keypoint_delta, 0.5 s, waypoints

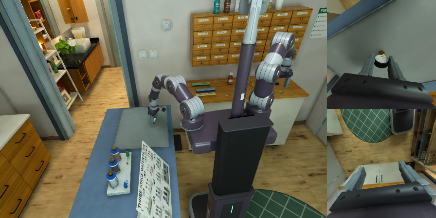R 721 686 1131, 0 100 0, -99 0 -11, 94. L -144 1011 1251, -8 99 7, -55 1 -84, 38. Base. Camera 1111, -4 59 81, 100 6 0

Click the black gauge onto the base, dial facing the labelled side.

R500500500500500501500500500 L424476326525499521471500462 B500500500
